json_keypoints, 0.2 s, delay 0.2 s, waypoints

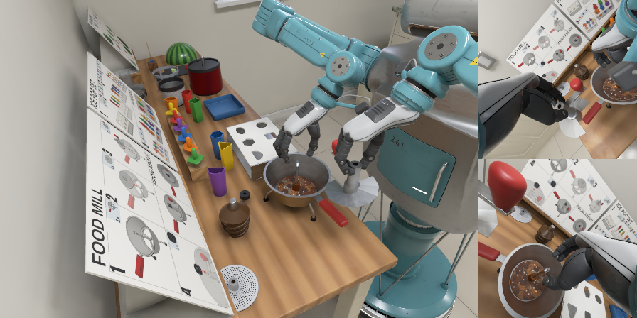R 438 -119 946, 0 0 -100, 97 -25 0, 46, tips 15 16 125, 24 77 126, 6 78 126. L 433 52 1032, 0 0 -100, -97 25 0, 13, tips 16 -33 125, 24 -61 125, 7 -61 126. Base. Camera 799 338 1404, -31 -71 -63, -89 45 -8
{"right": {"points": [437.8, -118.9, 1066.0, 405.6, -110.7, 946.0, 469.9, -127.1, 946.0], "thumb": [15.4, 16.3, 124.7], "index": [23.5, 77.3, 125.9], "middle": [6.3, 77.8, 125.5]}, "left": {"points": [433.2, 51.6, 1152.1, 417.2, 55.9, 1032.1, 449.0, 47.7, 1032.1], "thumb": [15.7, -32.9, 124.5], "index": [24.1, -60.5, 124.9], "middle": [6.6, -61.0, 125.8]}, "base": [0.0, 0.0, 0.000]}

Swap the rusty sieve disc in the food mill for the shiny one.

{"right": {"points": [438.3, -119.4, 1004.2, 415.3, -113.6, 884.2, 461.3, -125.4, 884.2], "thumb": [15.4, 26.3, 124.7], "index": [23.5, 65.8, 125.9], "middle": [6.3, 69.1, 125.5]}, "left": {"points": [433.2, 52.5, 1152.6, 423.0, 54.3, 1032.6, 443.2, 49.2, 1032.6], "thumb": [18.8, -53.1, 117.5], "index": [22.1, -50.6, 121.2], "middle": [5.7, -50.1, 120.9]}, "base": [0.0, 0.1, 0.000]}
